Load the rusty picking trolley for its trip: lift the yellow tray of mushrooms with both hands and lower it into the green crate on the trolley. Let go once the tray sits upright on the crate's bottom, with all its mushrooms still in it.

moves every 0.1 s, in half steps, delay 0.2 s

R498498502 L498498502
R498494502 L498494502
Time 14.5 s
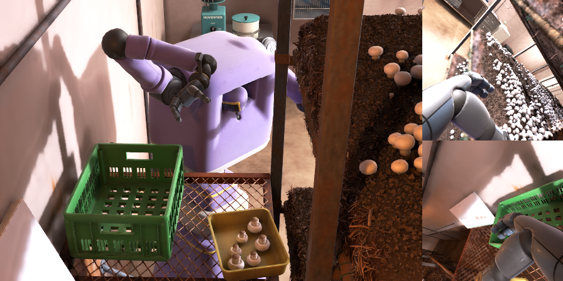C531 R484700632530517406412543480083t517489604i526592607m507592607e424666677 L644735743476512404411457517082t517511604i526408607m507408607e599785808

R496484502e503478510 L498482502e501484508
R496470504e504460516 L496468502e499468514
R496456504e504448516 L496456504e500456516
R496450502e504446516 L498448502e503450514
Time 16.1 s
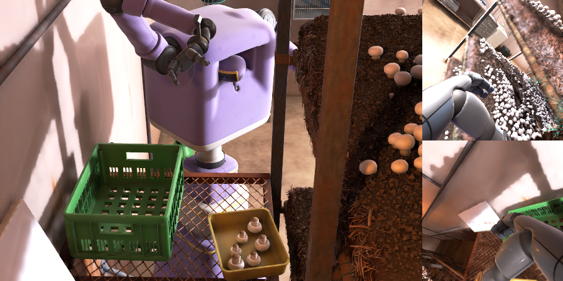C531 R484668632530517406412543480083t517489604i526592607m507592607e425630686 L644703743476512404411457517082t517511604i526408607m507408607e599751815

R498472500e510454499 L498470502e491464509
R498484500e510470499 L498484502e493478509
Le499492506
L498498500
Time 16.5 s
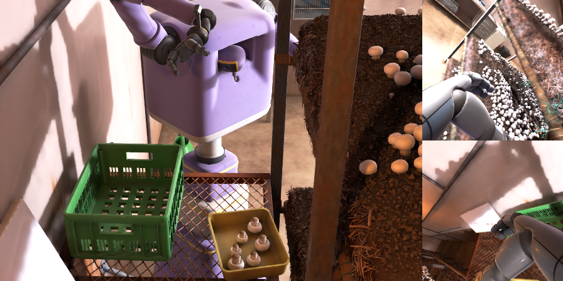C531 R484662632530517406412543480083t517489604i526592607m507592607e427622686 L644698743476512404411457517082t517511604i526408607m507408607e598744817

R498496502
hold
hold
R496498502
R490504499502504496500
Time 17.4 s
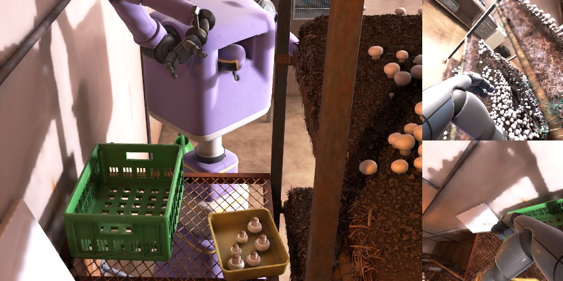C531 R480665631525520405414548487083t517489604i526592607m507592607e424624685 L644698743476512404411457517082t517511604i526408607m507408607e598744818

R443560494523530474500e462544466
R438572498527536473500e458552466
R436582506529540471500e458558466
R439590516533542471500e458566466
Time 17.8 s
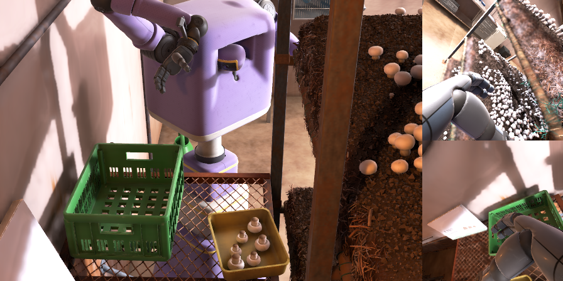C531 R468678629509532406424564514083t517489604i526592607m507592607e416633678 L644698743476512404411457517082t517511604i526408607m507408607e598744818

R444596526535544472500e458576464
R451602535538546476500e462582466
R460602544540546480500e465584469
R471598553542544482500e471588473
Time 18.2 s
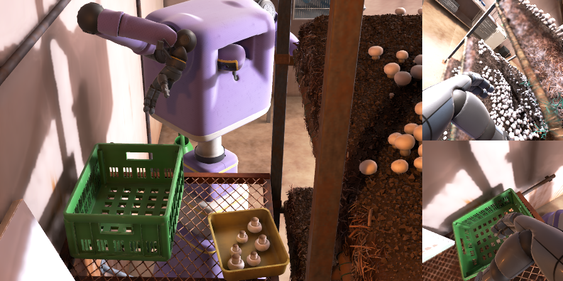C531 R456700634490556418449568552083t517489604i526592607m507592607e407649671 L644698743476512404411457517082t517511604i526408607m507408607e598744818

R480592562543542486500e477592474
R487582566541538490500e482590480
R493574569541534492500e488588485
R499562568540530496500e493580489
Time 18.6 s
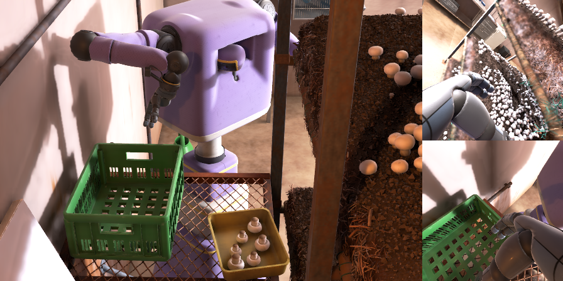C531 R452722646476580445477550583083t517489604i526592607m507592607e401668666 L644698742476512404411457517082t517511604i526408607m507408607e598743818

R502550564536524498500e497572492
R504540560532520501500e497568494
R507532552526516501500
R506524542522512502500
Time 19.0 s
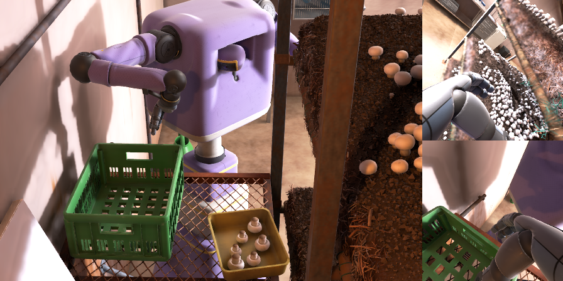C531 R452734660469592474495526596083t517489604i526592607m507592607e400684664 L644698742476512404411457517082t517511604i526408607m507408607e598744818

R503516532516508500500e502528500
R500508522510506501500e502508500
Re502504500
R498498504502500500500
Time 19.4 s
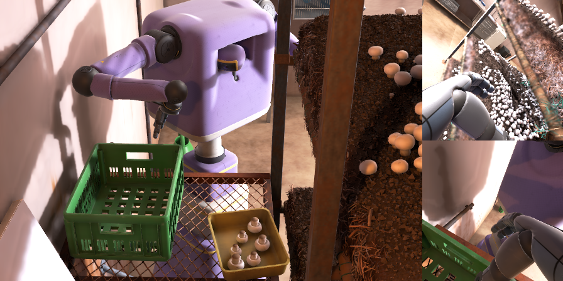C531 R454738668467594488501513599083t517489604i526592607m507592607e401692664 L644698742476512404411457517082t517511604i526408607m507408607e598744818

R498498502
hold
hold
hold
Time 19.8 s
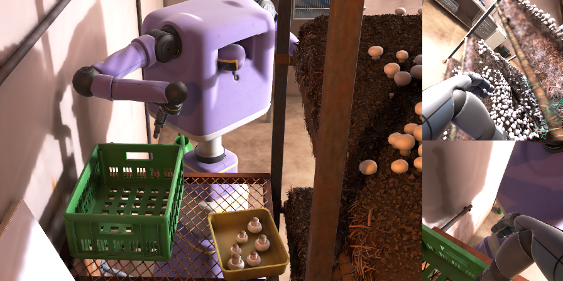C531 R454739668467594489501512599083t517489604i526592607m507592607e401693664 L644698742476512404411457517082t517511604i526408607m507408607e598743818

hold
R496496504
R496494504
hold
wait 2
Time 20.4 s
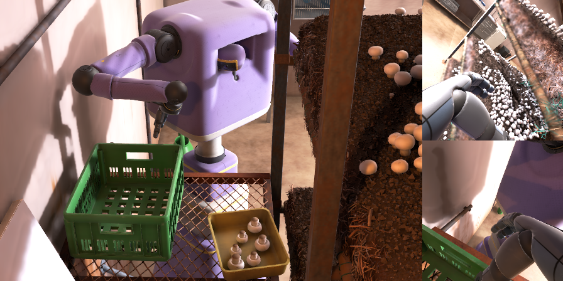C531 R454738668467594489501512599083t517489604i526592607m507592607e400691664 L644698742476512404411457517082t517511604i526408607m507408607e598743818

R498504500t500504501i500495500m500495500
R498512498
R499522494i500495500m500495500
R499528492t500507501i500495500m500495500
R499534494i500495500m500495500e504524500
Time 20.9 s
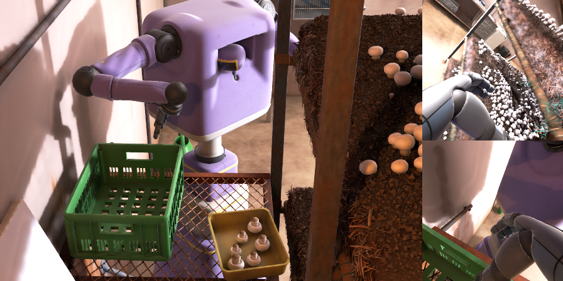C531 R454739668467594489501512599081t517492605i526588607m507588607e401693664 L644698742476512404411457517082t517511604i526408607m507408607e598743818

R500536498t500505500i500495500m500495500e504512498
R500534500t500504500i500495500m500495500e502514500
R498530502t500503500i500495500m500495500e502518502
R498524504t500504500i500495500m500495500e498520504
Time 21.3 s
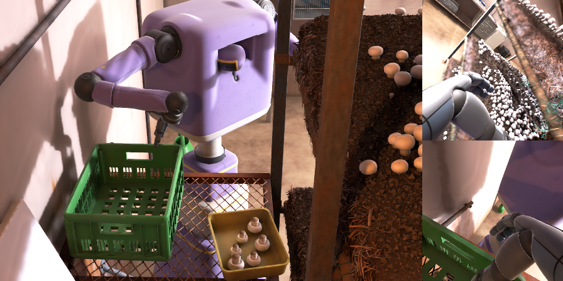C531 R454748666467594489501512599067t517499606i526582607m507582607e402698664 L644698742476512404411457517082t517511604i526408607m507408607e598744818

R498518502t500504500i500495500m500495500
R498512502t500504500i500495500m500495500
R498508502t500504500i500495500m500495500
Rt500504500i500495500m500495500
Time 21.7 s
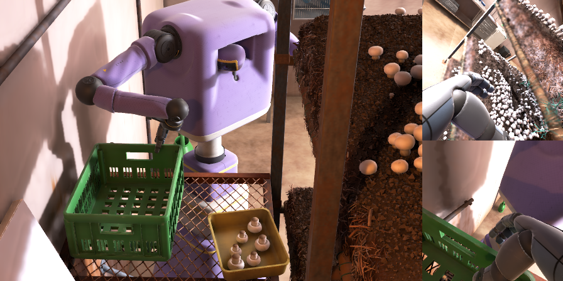C531 R454753666467594489501512599058t517503606i526577607m507577607e402701665 L644698742476512404411457517082t517511604i526408607m507408607e598743818

Rt500504500i500495500m500495500
Rt500504500i500495500m500495500
Rt500504500i500495500m500495500
Rt500504500i500495500m500495500
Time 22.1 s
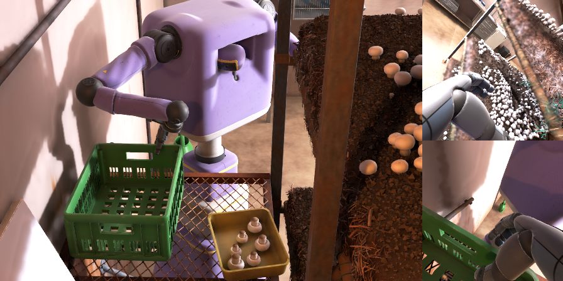C531 R454754666467594489501512599047t517508606i526570607m507570607e402702665 L644698742476512404411457517082t517511604i526408607m507408607e598744818

Rt500504500i500495500m500495500
Rt500504500i500495500m500495500
Rt500504500i500495500m500495500
Rt500504500i500495500m500495500
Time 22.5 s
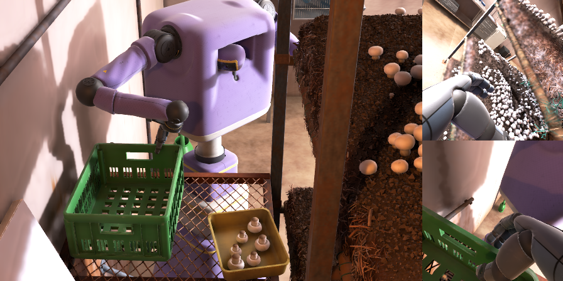C531 R454754666467594489501512599036t517512606i526564607m507564607e402702665 L644698742476512404411457517082t517511604i526408607m507408607e598744818

Rt500505500i500495500m500495500
Rt500505500i500495500m500495500
Rt500505500i500495500m500495500
Rt500505500i500495500m500495500
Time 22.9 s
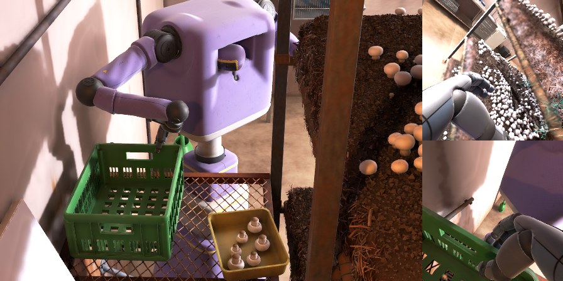C531 R454754666467594489501512599025t517517606i526558607m507558607e402702665 L644698742476512404411457517082t517511604i526408607m507408607e598744818

Rt500506500i500495500m500495500
Rt500506500i500500499m500500499
Rt500506500i500501500m500501500
Rt500506500
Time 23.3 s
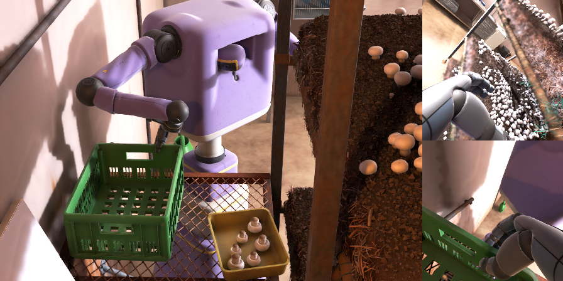C531 R454754666467594489501512599014t517523606i526553607m507553607e402702665 L644698743476512404411457517082t517511604i526408607m507408607e598744818

Rt500506500
Rt500506500
Rt499506500
Rt500505498i500496498m500497499
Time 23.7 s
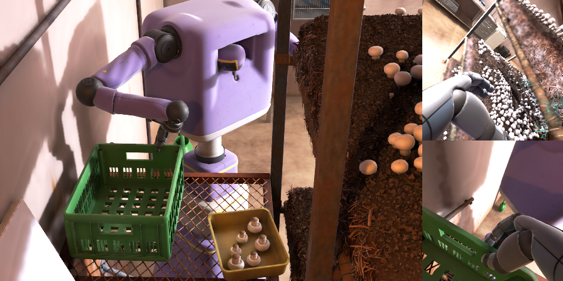C531 R454754666467594489501512599009t517530606i526555607m507555607e402702665 L644698742476512404411457517082t517511604i526408607m507408607e598744818

R501498510t502517492i500487494m500492497
R502498518t504528485i500479490m500488495
R503494530t504533481i500478488m500488495
R506492540500502498500
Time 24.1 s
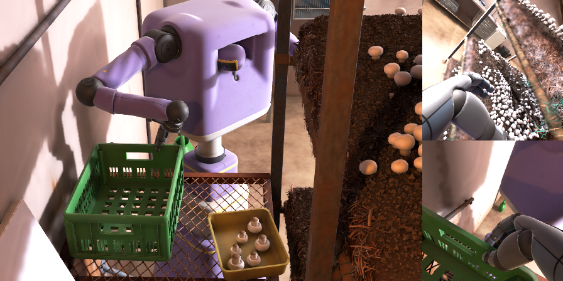C531 R454754666467594489501513599005t517532606i526552606m507552606e402702665 L644698742476512404411457517082t517511604i526408607m507408607e598744818

R511492547500504498500
R515492553500504500500t505533481
R520492556500506500500
R524492556500508500500
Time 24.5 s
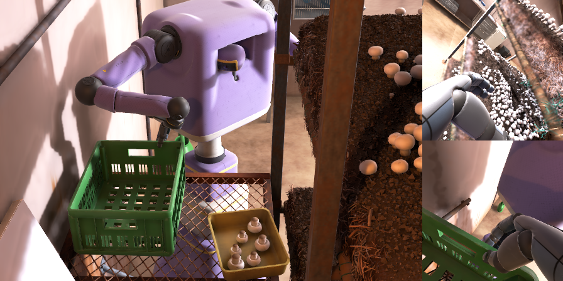C531 R456754674467594489503513599004t517532605i526552606m507552606e402703665 L644698742476512404411457517082t517511604i526408607m507408607e598744818

R530494553500510500500
R536494557500512500500
R544492560500512498500e536554496
R552490557502512498500e543548490
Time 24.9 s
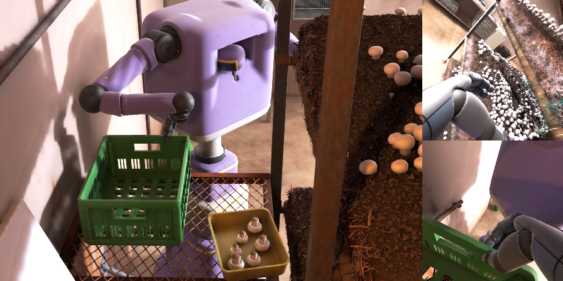C531 R460754684466594491508513599004t517531606i526550606m507551606e405712665 L644698742476512404411457517082t517511604i526408607m507408607e598744818

R552496541500512500500e549540485
R549498531500512500500e551536487
R551496527500512498500e555538490
R555496525500512498500e559530486
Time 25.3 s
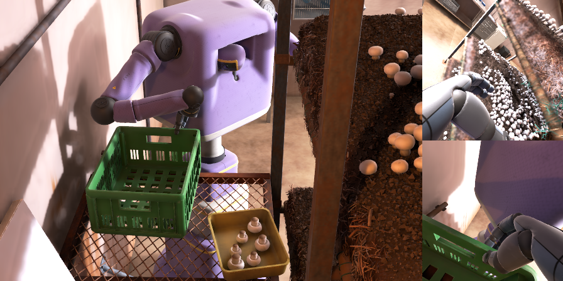C531 R471753694466594493516513598004t517531606i526550605m507550605e415721663 L644698743476512404411457517082t517511604i526408607m507408607e598743818

R559496522500512500500e563526486
R560496518498510500500e563522488
R558498512498508500500e559512484
R553498509500508500500e555508486
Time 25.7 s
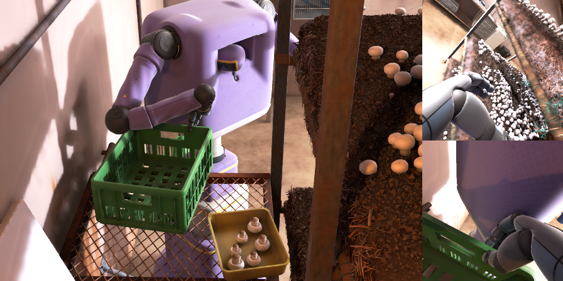C531 R483753698466594497524512596004t517531606i526550605m507550605e428727661 L644698742476512404411457517082t517511604i526408607m507408607e598743818

R547500505500506498500
R539500504500504498500
R528502503498504500500
R522502502498504500500
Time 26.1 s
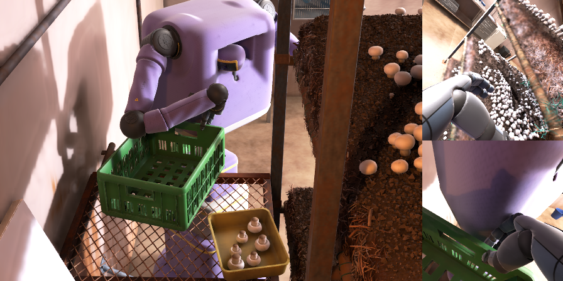C531 R493753700465594498528512595004t518531606i526550605m507550605e438730659 L644698742476512404411457517082t517511604i526408607m507408607e598744818

R514502501500502498500
hold
hold
hold
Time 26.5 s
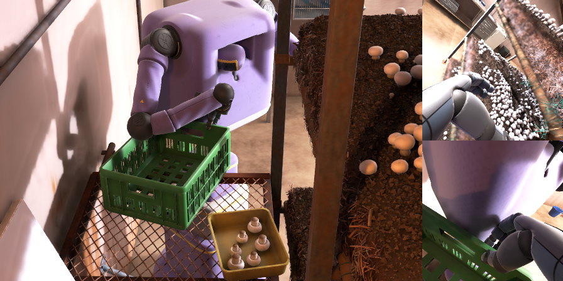C531 R497753700465594499530512595004t518531606i526550605m507550605e441730659 L644698743476512404411457517082t517511604i526408607m507408607e598744818

Rt502531484i500483491
Rt501515495i500492497m500496499
Rt500499500i500501500m500501500
Rt500498500i500503500m500503500
Rt500497499i500505500m500505500
Rt499490499i500511501m500511501
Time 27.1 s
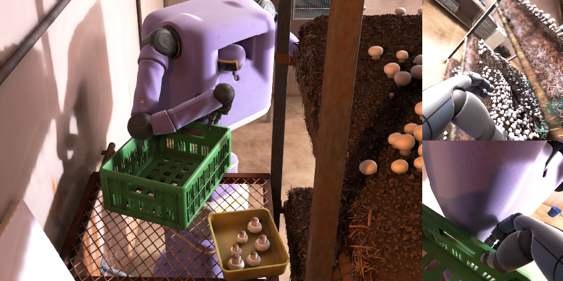C531 R498754700466594499530512595008t518528606i526551605m507551605e441730659 L644698743476512404411457517082t517511604i526408607m507408607e598744818

Rt499489499i500509501m500507501
Rt499492500i500505501m500505501
Rt499498500
R498488500
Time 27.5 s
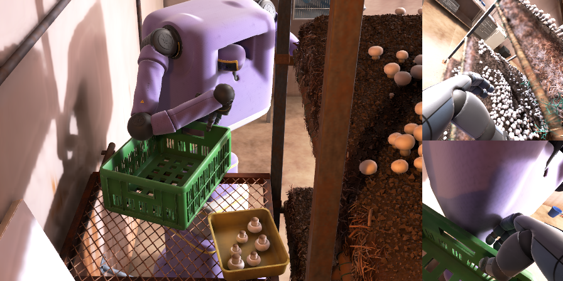C531 R498754700466594499530512595026t517518605i526560606m507560606e441731659 L644698743476512404411457517082t517511604i526408607m507408607e598744818

R498474500500498500500t500502500e509486489
R499460494502492498500e514470478
R503452488504484498500t500501500e519458472
R504452479504476496500e525456471
